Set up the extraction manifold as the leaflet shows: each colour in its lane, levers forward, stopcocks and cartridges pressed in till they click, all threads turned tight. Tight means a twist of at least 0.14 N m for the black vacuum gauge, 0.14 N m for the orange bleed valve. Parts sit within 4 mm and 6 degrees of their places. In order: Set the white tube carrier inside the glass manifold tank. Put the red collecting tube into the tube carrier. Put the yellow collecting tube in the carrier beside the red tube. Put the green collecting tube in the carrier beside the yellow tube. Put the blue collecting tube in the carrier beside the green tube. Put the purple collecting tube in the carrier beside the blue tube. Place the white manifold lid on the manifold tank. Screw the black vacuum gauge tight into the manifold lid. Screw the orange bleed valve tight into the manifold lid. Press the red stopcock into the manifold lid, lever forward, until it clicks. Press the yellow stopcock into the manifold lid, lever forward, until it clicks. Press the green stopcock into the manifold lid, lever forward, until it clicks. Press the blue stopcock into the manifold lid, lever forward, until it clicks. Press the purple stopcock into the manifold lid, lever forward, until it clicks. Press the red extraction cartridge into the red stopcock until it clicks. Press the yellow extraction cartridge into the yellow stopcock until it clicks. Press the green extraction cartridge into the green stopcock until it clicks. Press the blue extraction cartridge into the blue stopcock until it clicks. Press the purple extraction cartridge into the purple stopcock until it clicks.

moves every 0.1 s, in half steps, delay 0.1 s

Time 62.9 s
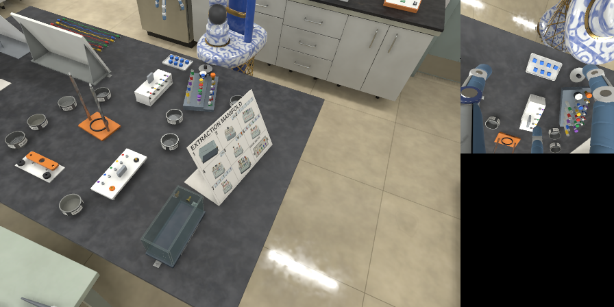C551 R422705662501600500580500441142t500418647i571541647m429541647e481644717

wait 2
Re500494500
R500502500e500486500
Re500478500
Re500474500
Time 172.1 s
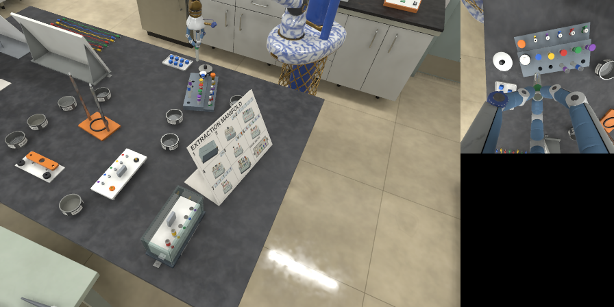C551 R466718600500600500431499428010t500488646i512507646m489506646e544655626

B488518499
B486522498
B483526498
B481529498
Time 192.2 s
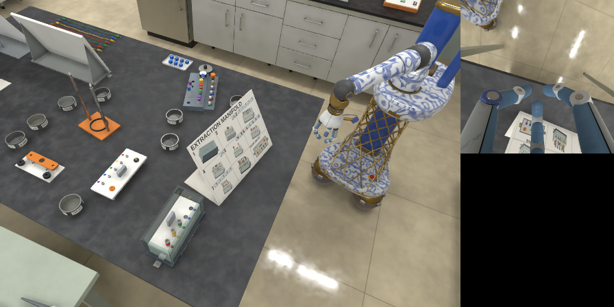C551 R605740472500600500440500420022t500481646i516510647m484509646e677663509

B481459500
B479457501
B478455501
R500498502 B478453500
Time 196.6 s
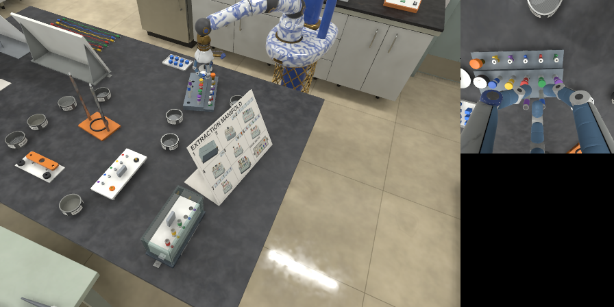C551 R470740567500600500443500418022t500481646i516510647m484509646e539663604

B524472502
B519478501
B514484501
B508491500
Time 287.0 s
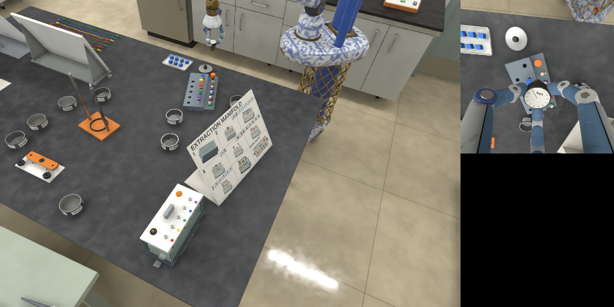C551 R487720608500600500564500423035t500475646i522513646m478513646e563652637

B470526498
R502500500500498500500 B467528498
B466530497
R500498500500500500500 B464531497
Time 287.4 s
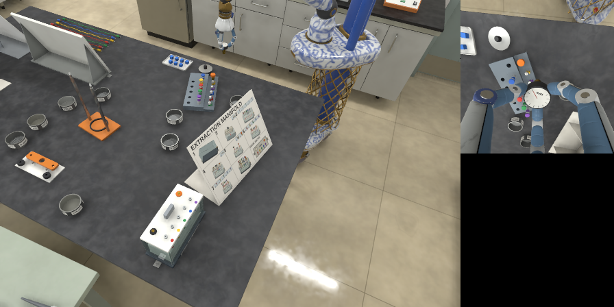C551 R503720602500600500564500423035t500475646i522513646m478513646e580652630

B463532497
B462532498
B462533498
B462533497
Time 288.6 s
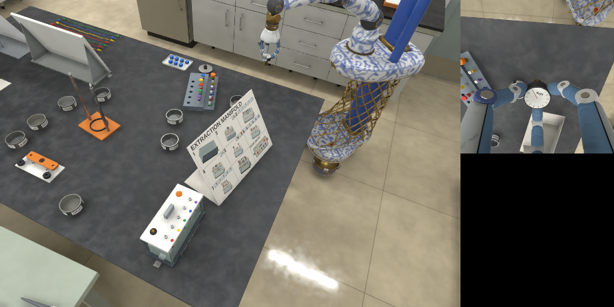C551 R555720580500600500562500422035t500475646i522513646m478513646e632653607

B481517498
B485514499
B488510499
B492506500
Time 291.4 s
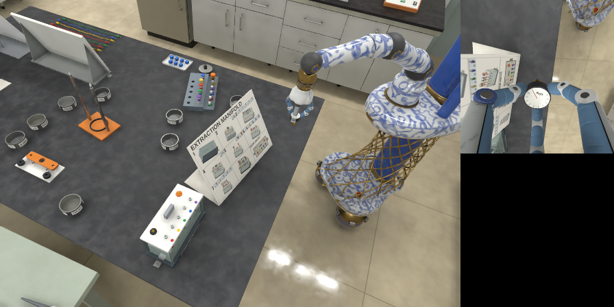C551 R574720474500600500561500421035t500475646i522513646m477513646e652653500

B505533499
Ri482487491 B504527499
B503520500
B502514500
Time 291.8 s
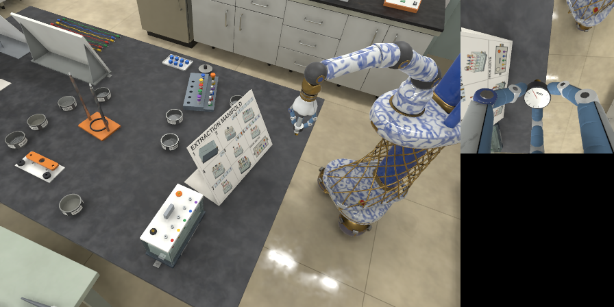C551 R575720462500600500561500421035t500475646i522513646m477513646e653653489

B501508500
hold
B503501500
B506502500
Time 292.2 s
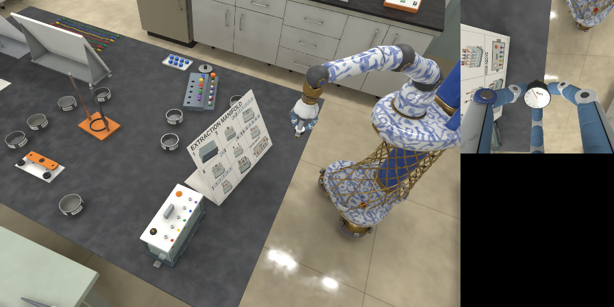C551 R575719460500600500561500421035t500475646i522513646m477513646e653653486

B508504500
B511505500
B514506500
B517507500
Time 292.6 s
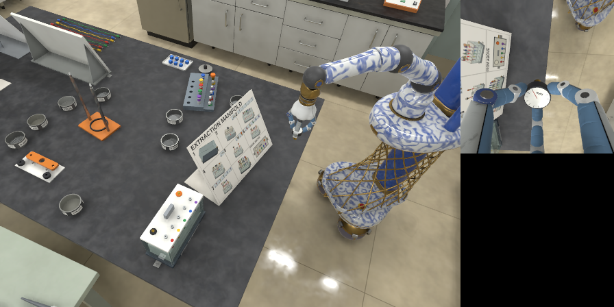C551 R571720457500600500561500421035t500475646i522513646m477513646e649653483

R500500500 B520509500
B522511500
B524512500
B527513500
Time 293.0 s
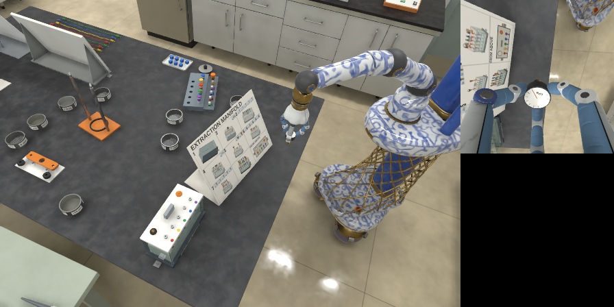C551 R563720450500600500561500421035t500475646i522513646m477513646e641652476

B530514500
B532515500
B534516500
B535516500
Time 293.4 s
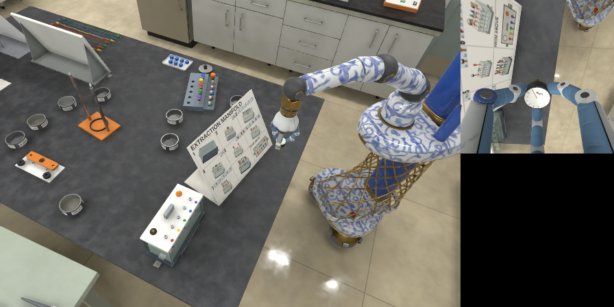C551 R552720441500600500561500421035t500475646i522513646m477513646e629653467

B537517500
B539518500
B541519500
B542520500
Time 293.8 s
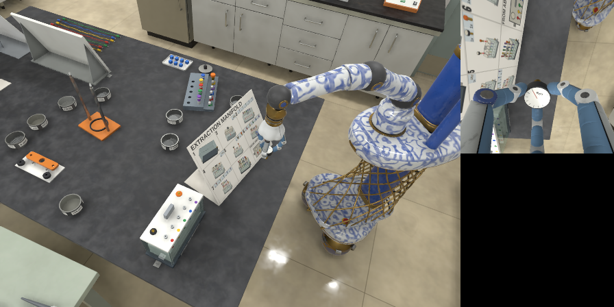C551 R538720429500600500561500421035t500475646i522513646m477513646e615652455

B543521500
B543521500
B544521500
B545521499
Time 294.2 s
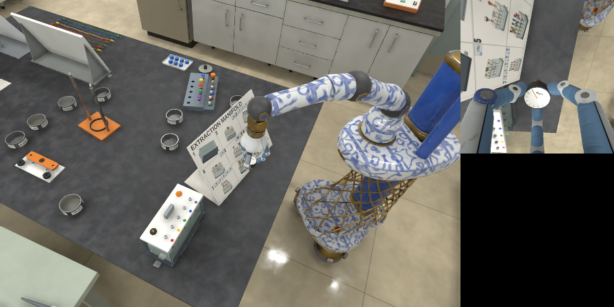C551 R522720416500600500561500421035t500475646i522513646m477513646e599653442

B545521499
B545521500
B545521500
B545521500
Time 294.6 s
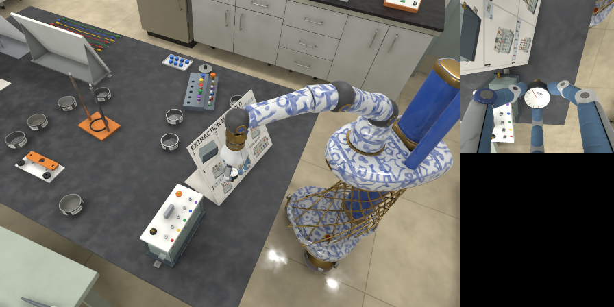C551 R505720402500600500561500421035t500475646i522513646m477513646e582653428

B545521500
B544521500
B543520500
B542520500
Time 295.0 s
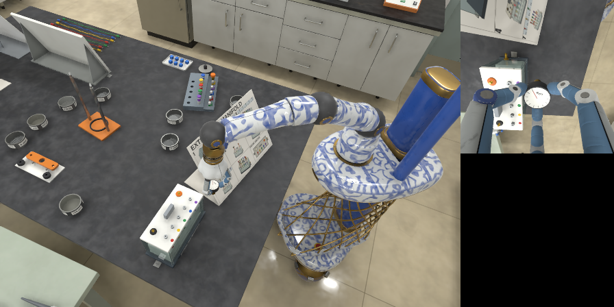C551 R489720389500600500561500421035t500475646i522513646m477513646e566653415

B541519500
B539519500
B538518500
B536517500
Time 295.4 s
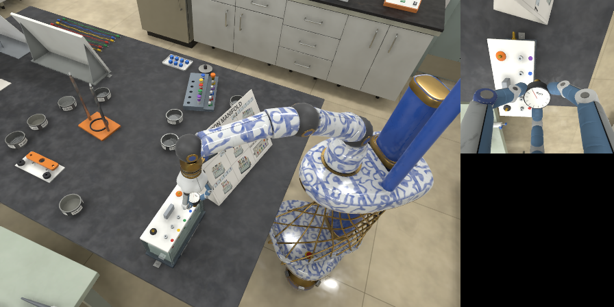C551 R474720377500600500561500421035t500475646i522513646m477513646e552653403

B535516500
B533515500
B530514500
B528514500
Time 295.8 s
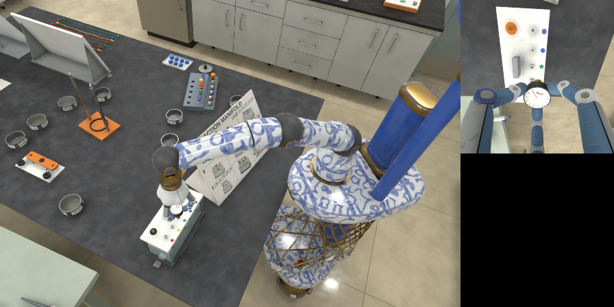C551 R462720367500600500561500421035t500475646i522513646m477513646e539653393

B526513500
B523511500
B520509500
B518508500
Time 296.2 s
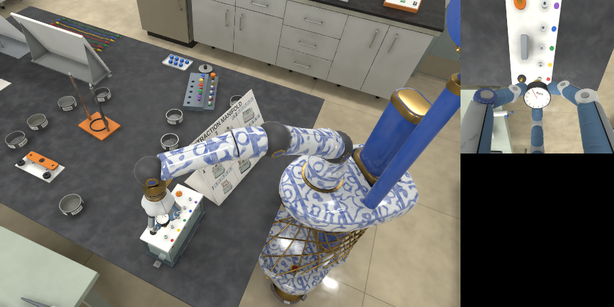C551 R453720359500600500561500421035t500475646i522513646m477513646e531653386

B515507500
B512506500
B510505500
B507503500
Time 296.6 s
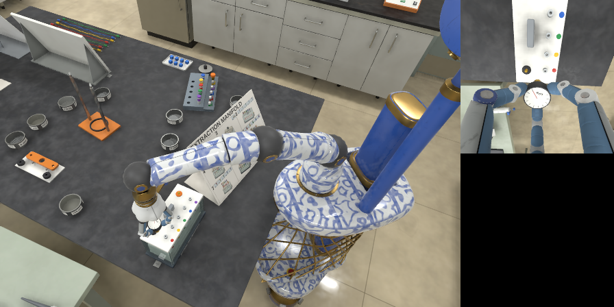C551 R449720355500600500561500421035t500475646i522513646m477513646e526653382

B503502500
hold
hold
hold
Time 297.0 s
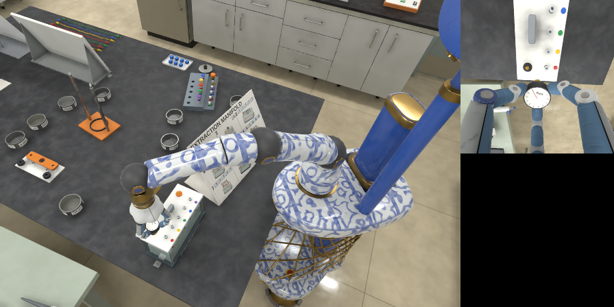C551 R448720355500600500561500421035t500475646i522513646m477513646e525653381

hold
hold
R489512517500480500500
R480526531500462500500
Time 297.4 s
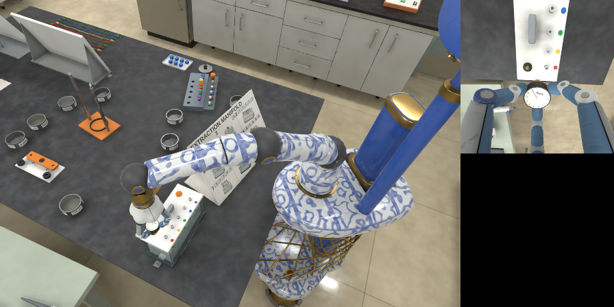C551 R447721356500600500565500424035t500475646i522513646m477513646e525653382

R478536531500460500500
R484538522500468500500
R492526512500482500500
hold
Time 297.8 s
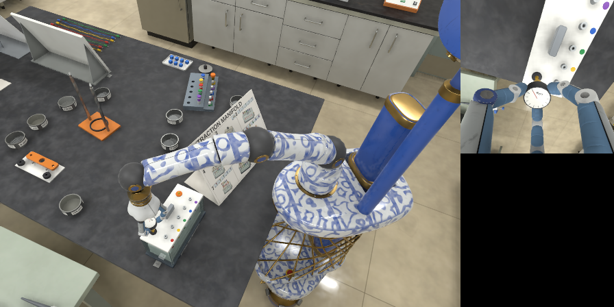C551 R444728361501600500581499441035t500475646i522513646m477513646e522656384

hold
R500498500
hold
R500504500
R502510500
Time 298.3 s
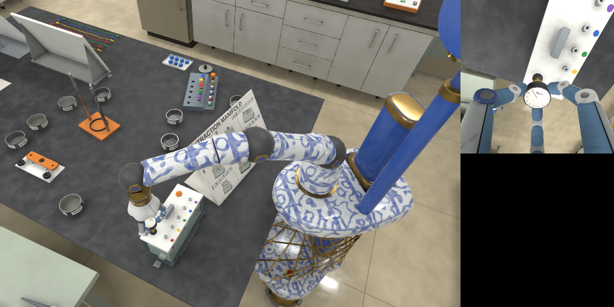C551 R444728361500600500581500441035t500475646i522513646m477513646e521656384

R502512500
R500510500
R500508500
R500508500
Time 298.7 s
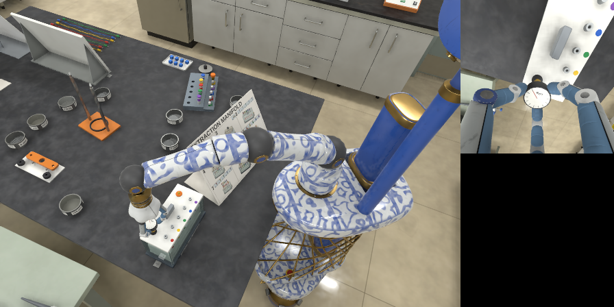C551 R444731361500600500581500441035t500475646i522513646m477513646e521656384

hold
R500502500
hold
hold
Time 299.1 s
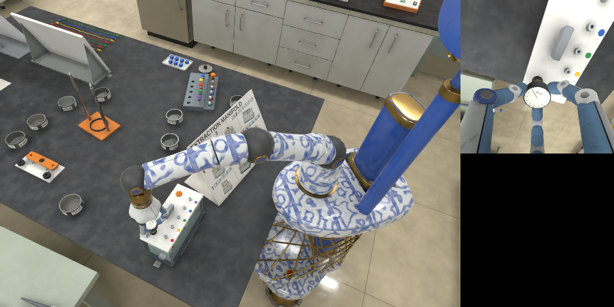C551 R444732361500600500581500441035t500474646i523512646m478513646e521656384

R500500500500546500500
R500500500500592500500
R500500500500610500500
R500500500500610500500
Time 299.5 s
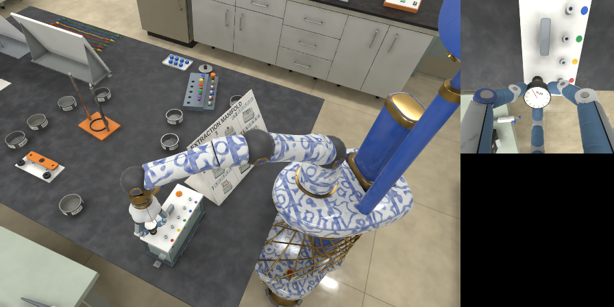C551 R444732361500600500539500408035t500474646i523512646m478513646e522657382

R500500500500612500500
R500500500498612500500e506506480
R500500500498610500500
R502500500500610500500i481489491m516487491
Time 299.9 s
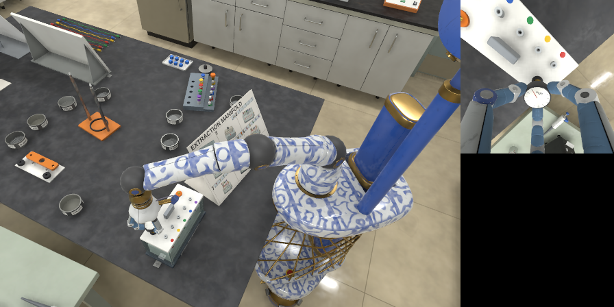C551 R444732361500600500459500409035t500474646i523512646m478513646e523658379

R502500500500612500500
R500500500498612500500
R500500500498610500500
R500500500500610500500
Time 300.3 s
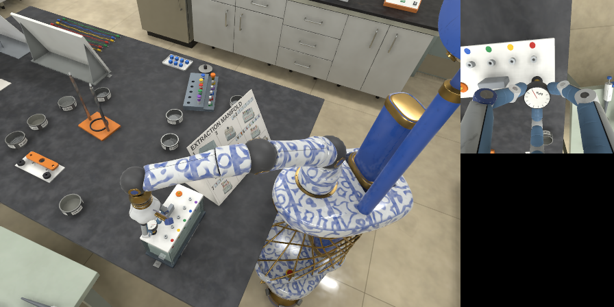C551 R444732361500600500405500469035t500474646i522512646m477513646e523659376

R502500500500612500500
R502500500498612500500e505508483
R502500500498612500500
R502500500500612500500
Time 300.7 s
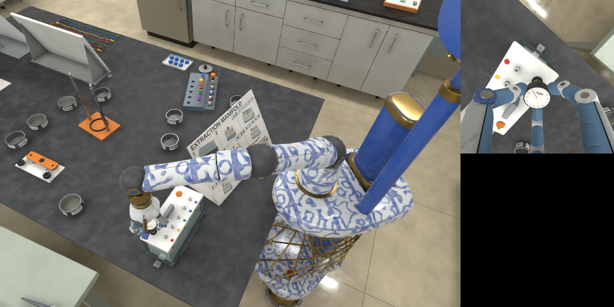C551 R444732361500600500413500550035t500475646i522513646m477513646e524661373

R502500500500610500500
R502500500498610500500
R502500500498612500500
R502500500500612500500
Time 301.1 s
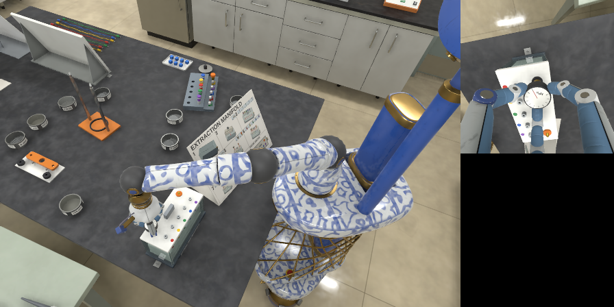C551 R444732361500600499478501598035t500474646i523512646m478513645e524663372

R502500500500610500500e505512485
R502500500500610500500
R502500500500612500500
R502502500500604500500t500512495i485491493m513490494
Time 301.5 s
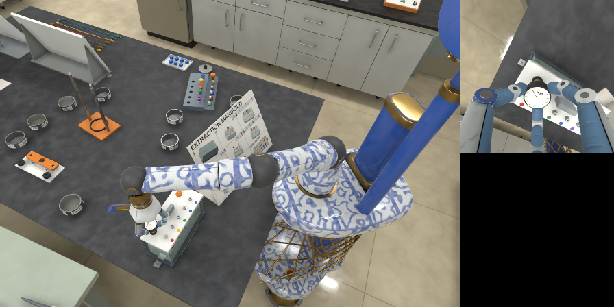C551 R444732361500600500557500582035t500474646i523512646m478513645e525665369

R502502500500566500500t500504498i495497498m505497498
R502502500500524500500t500499500i500501500m499500500
Ri501501500m499501500
Rt500499500i501501500m498501500
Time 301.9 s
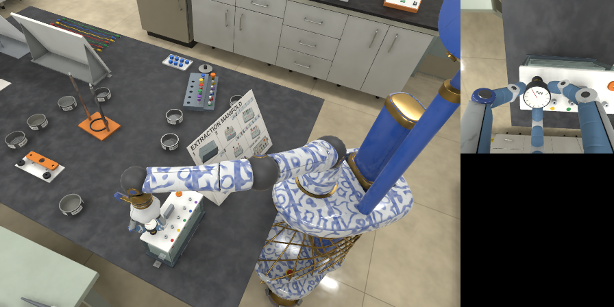C551 R444732361500600500579500562040t500472646i525513647m477514646e525666369

R500500500t500498500i501501500m498501500
Rt500498500i501501500m498501500
Ri501501500
R500500500
Rt500499500i501502500m499500501
Rm498501501
hold
Rt500499500
R500498500500492500500
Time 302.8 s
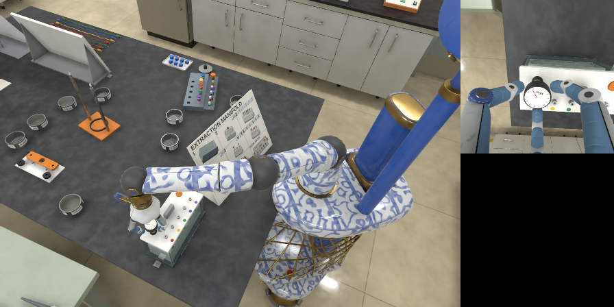C551 R444732361500600500578500562046t500469646i527516647m473516647e525666369

R500498500500450500500
R498498500500406500500
R498498500500384500500e498494509
R498498502500380500500
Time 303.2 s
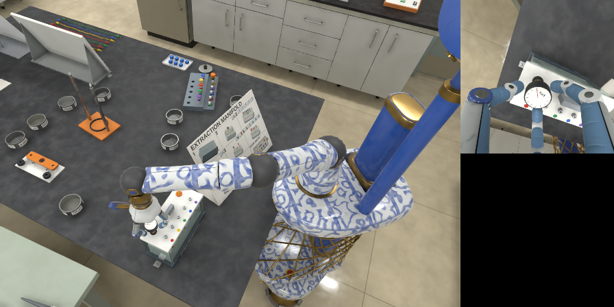C551 R444732361500600500531500595047t500468646i527516647m473516647e524665370

R500498500500380500500
R500498500500380500500
R500498500500380500500
R500498500500380500500e502494508
